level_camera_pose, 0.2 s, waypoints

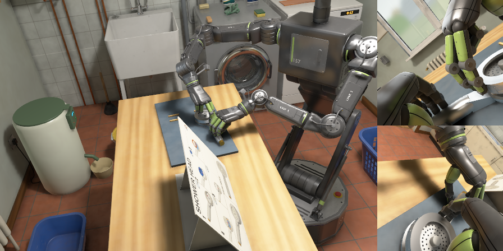R -13 853 1259, -2 100 -2, 56 -1 -83, 88, tips 14 -5 124, 24 98 125, 7 99 125, -10 43 56, -22 42 51. L 31 869 1144, -47 87 -14, 83 49 26, 19, tips 15 -29 124, 22 -62 126, 4 -63 125, -13 -61 122, -27 -58 110. Base. Camera 1766, -6 58 81, 100 10 0
R497713565498600498556499417088t500500500i500500500m500500500r500500500l500500500 L508717536453587486583549526019t500500500i500500500m500500500r500500500l500500500 B500500500

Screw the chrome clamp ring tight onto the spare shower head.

R497714565497600498551500414073t500513502i499493501m500495500 L508718536453587486583549526004t502475491i499517494m501511495r500503499
